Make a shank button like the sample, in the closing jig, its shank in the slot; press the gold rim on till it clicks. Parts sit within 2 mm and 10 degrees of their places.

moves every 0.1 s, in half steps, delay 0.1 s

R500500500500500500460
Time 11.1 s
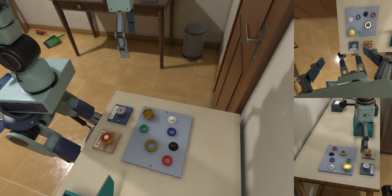C548 R479581383500600500492500400138e392496386

R502508496500500500460
R506520488500500500460
R512540476500500500460
R519560465500500500460
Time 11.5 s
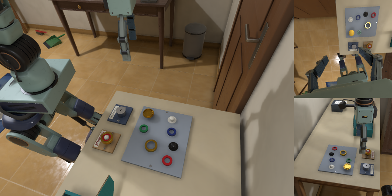C548 R480586380500600500492500400101e394496385

R523576457500500500461
R523582455
R523584455
R523586457
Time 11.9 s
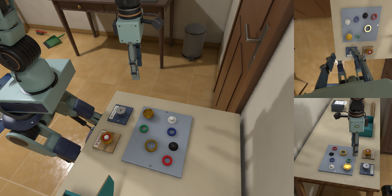C548 R485603371499600500492500400062e405499382

R521590456
R518592461
R516590468
R514584472
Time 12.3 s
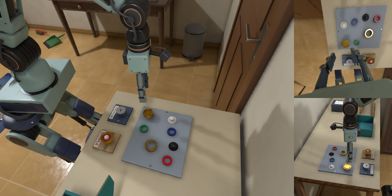C548 R488620363499600501492500400062e414503378

R513568477
R508546484499500498500
R504524492
hold
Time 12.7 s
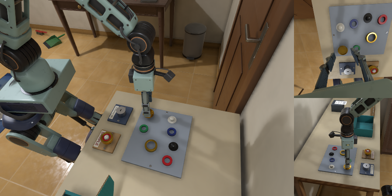C548 R491634359500600500492500400062e424508375

R500502500
hold
hold
R500502500
R498514504
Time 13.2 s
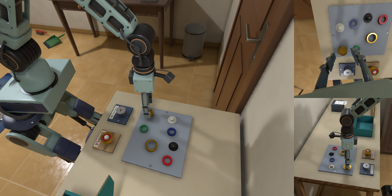C548 R491634359500600500492500400062e424508375

R496528505
R498534504
R500530500
R500522500
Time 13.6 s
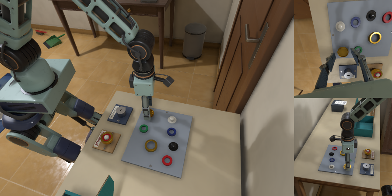C548 R490640360500600500492500400062e427510374

R500514500
hold
R500502500
R500500500500500500478
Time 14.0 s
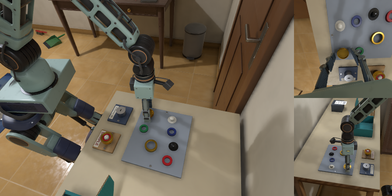C548 R490642360500600500492500400062e428511374

hold
hold
hold
hold
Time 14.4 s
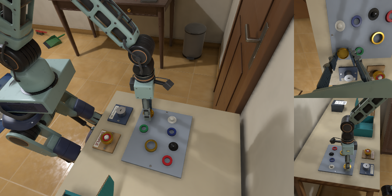C548 R490642360500600500492500400044e428511374

hold
R500500500500500500495
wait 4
R500488500
R498476501
R487462503
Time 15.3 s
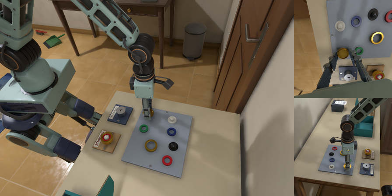C548 R490640360500600500492500400044e427510374

R472456504
R452466507
R439484509
R445496507
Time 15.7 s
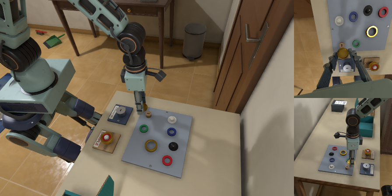C548 R481633361500600500492500400044e417504376

R462498504
R484500502
hold
hold
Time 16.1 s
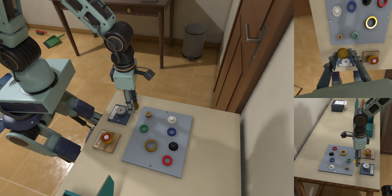C548 R476633362500600500492500400044e413502377

hold
hold
R493498498500526500500
R486498495500556500500
R480496493499578498500
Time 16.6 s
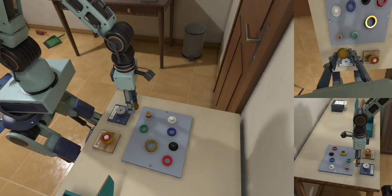C548 R475633362500600500485500401044e413502378

R471496492500590500500
R463494491500596500500
R460494488500600500500
R463494488500600500500
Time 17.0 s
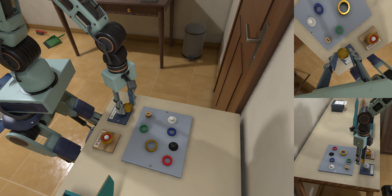C548 R468632360500600500422500438044e408500381

R470496490500594500500
R477496493500582500500
R485496497500566500500
R492498499500538500500
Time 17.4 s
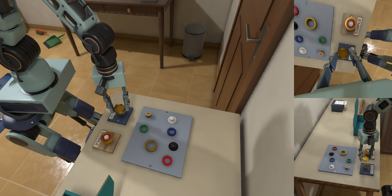C548 R462631357500600500400500499044e404499383

R499500498500512500500
hold
hold
hold
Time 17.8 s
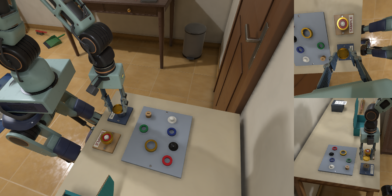C548 R462631357500600500400500510044e404499383

R501508514
R502516529
R503520530500500500500
R501522522
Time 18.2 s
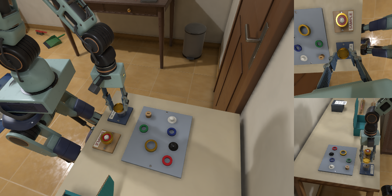C548 R462633361500600499400500510044e405499383

R500522513
R501518504
R500514500
R500510500
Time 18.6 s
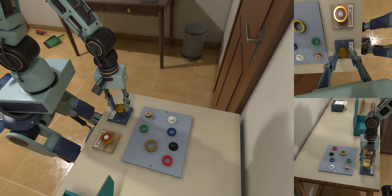C548 R462637363500600500400500510044e408500384

R500506500
hold
hold
hold
R500504500
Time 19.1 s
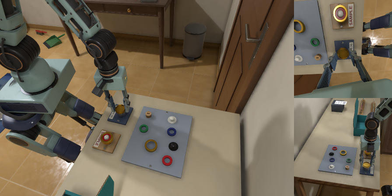C548 R462638363500600500400500510044e409500384

R500508500
R500510500
R500508500
R500506500
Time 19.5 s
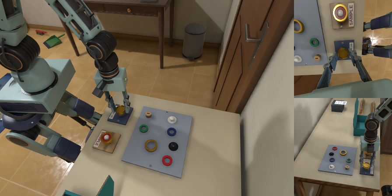C548 R462640363501600500400501510044e410501383

hold
hold
R500506500501500502512
hold
R502504499
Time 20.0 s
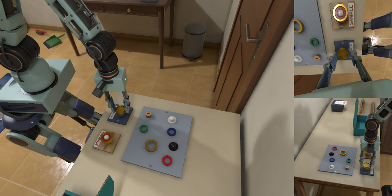C548 R462640363500600500400500510052e411501383

hold
hold
hold
R500486500
R504474499500500500478
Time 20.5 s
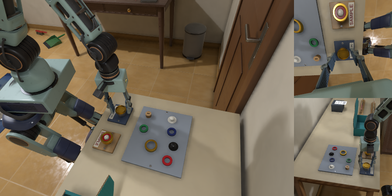C548 R462640363500600500400500510056e411501383

R529470495
R557476489
R580490486
R593502484
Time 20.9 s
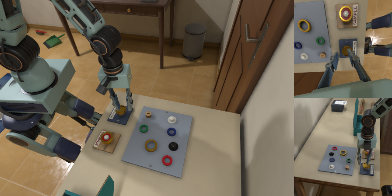C548 R470635362500600500400500510034e415502383

R598506483499500498500
R599506482
R598506483499500498500
R598508483
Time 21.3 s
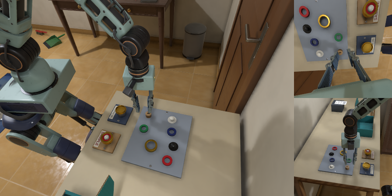C548 R489636358500600500400500510034e426509382

R592506485
R582504485
R560504489
R540502492
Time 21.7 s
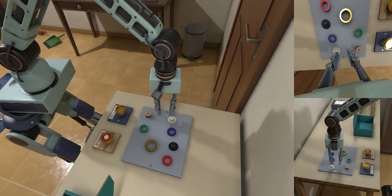C548 R510637355499600500401499510034e441521380

R518500497
hold
hold
R500500500
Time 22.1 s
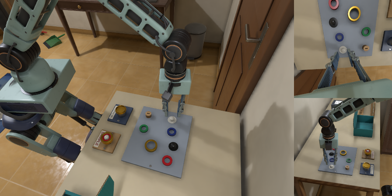C548 R514637354500600500401500510034e442522380

hold
hold
R499512498
R499526496
R499530496
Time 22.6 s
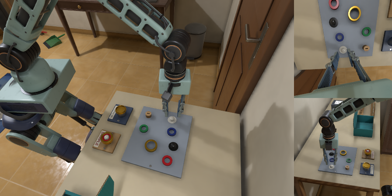C548 R514639354500600500401500510034e443523379

R502526499
R501518502
R500512500
R500506500
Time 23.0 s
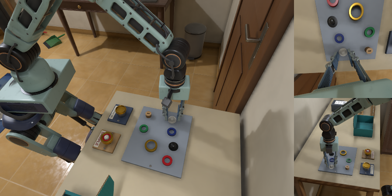C548 R514644353500600500401500510034e445525379

hold
hold
R500500500500500500478
hold
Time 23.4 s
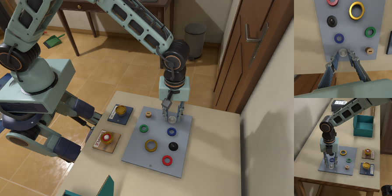C548 R514645353500600500401500510034e445525379

hold
hold
hold
hold
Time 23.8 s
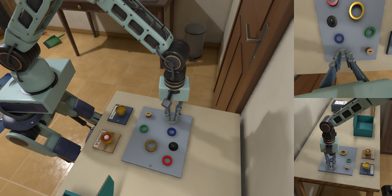C548 R514645353500600500401500510016e445525379

R500500500500500500494
hold
hold
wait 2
R500482500
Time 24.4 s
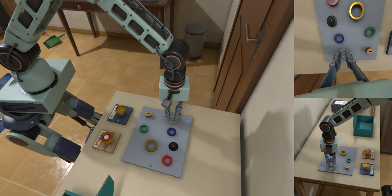C548 R514645353500600500401500510016e445525379

R498462501
R487438503
R470426503
R438442505
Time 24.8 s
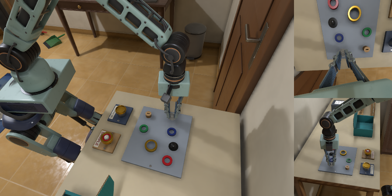C548 R512635354501600500401501510016e439518380

R409468507
R395490511
R392498510
R392500510
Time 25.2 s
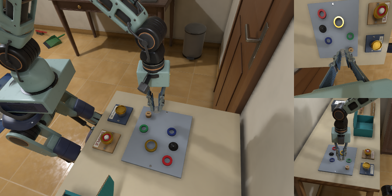C548 R493629355501600500401501510016e423507382

R393500509
R396500509
R406502509
R429502506
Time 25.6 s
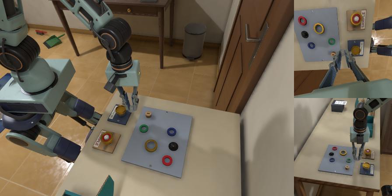C548 R470629358501600500400501510016e406499383

R455500504
R478500501
R493500500501500502500
hold
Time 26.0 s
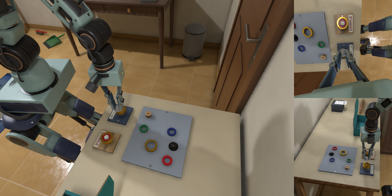C548 R461629358501600500400501510016e402498383

hold
hold
R501508512
R504516525
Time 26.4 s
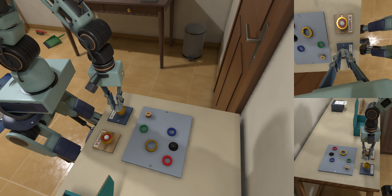C548 R461629358500600500400500510016e403498383

R504522525
R503524518
R502522509
R500518503
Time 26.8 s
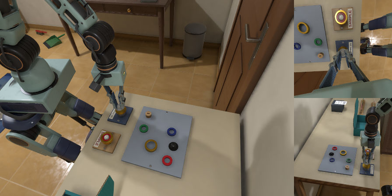C548 R462634363500600500400500510016e406499384

R500518500
R500520500
R500514500
hold
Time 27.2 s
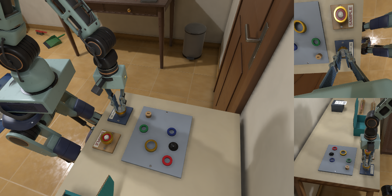C548 R462637363500600500400500510016e409500384

hold
R500504500500500500511
hold
hold
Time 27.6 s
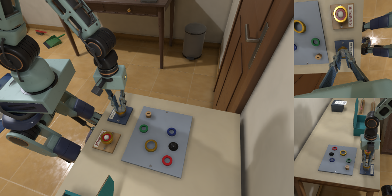C548 R462637363500600500400500510020e409500384

hold
hold
hold
R500490500
